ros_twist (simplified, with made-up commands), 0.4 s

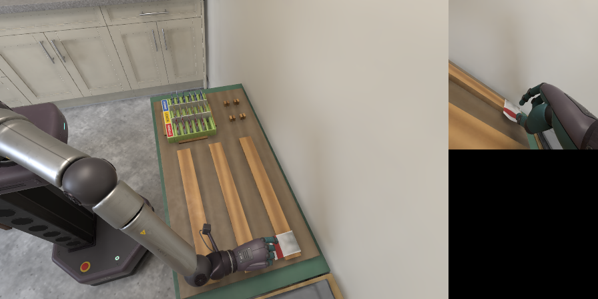R 718 -416 62, 69 0 -72, 72 0 69, 5, tips 16 38 123, 21 71 126, 7 45 63, -10 43 56, -21 42 51. Base. Camera 519 -515 808, 18 54 -82, 96 -26 3

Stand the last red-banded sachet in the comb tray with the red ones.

twist: {linear: {x: 0.016, y: -0.006, z: -0.029}, angular: {x: 0.02, y: -0.02, z: 0.02}}
gripper: {position: 0.014}
thumb: {thumb_x: -0.003, thumb_y: -0.028, thumb_z: 0.005}
index: {index_x: -0.014, index_y: -0.003, index_z: -0.001}
middle: {middle_x: -0.002, middle_y: -0.003, middle_z: 0.028}
ring: {ring_x: 0.000, ring_y: -0.007, ring_z: 0.026}
little: {little_x: 0.000, little_y: -0.003, little_z: 0.020}
cmd_vel: {linear: {x: 0.000, y: 0.000}, angular: {z: 0.000}}
